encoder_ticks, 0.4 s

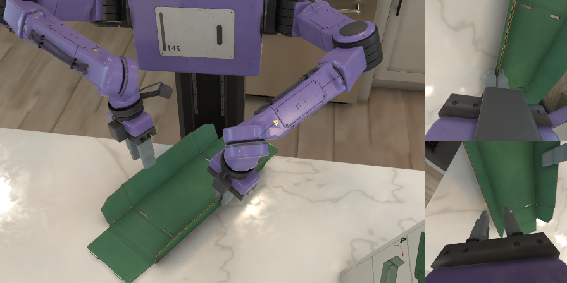R joints 123 30 67 97 93 87 -105, 506 -64 109, 7 15 -99, 66 74 16, 34. L joints 110 31 67 80 -27 -95 35, 545 116 46, -16 -21 -96, -56 -79 26, 6. Torso joints 712. Base. Camera 1260 197 928, -70 -10 -71, -12 99 -2
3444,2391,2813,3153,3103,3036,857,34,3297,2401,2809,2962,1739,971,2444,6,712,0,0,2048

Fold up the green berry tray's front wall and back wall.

3483,2423,2785,3218,3101,3027,1120,27,3247,2297,2849,2816,1777,854,2264,0,712,0,0,2048
